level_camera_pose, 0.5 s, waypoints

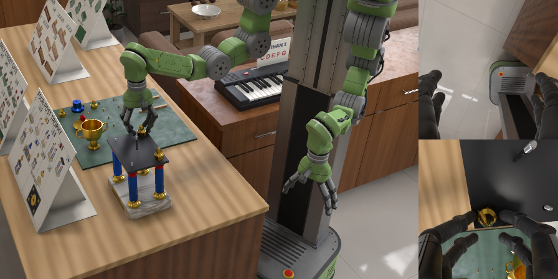R -191 983 1445, 2 100 -3, -92 1 -40, 32, tips 18 -24 147, 18 24 147, -18 23 147, -18 -23 147. L 346 1048 1196, 0 100 0, -78 0 63, 126, tips 18 74 147, 18 -74 147, -18 -74 147, -18 74 147. Base. Camera 1956, 2 58 82, 100 -4 0
R452746611502600497408501460032t500500500i500500500m500500500r500500500 L586762549500600500422500563126t500500500i500500500m500500500r500500500 B500500500

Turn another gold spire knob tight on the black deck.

R449746607504600501501500400032m500501500r500499500 L587762549500600500422500563126
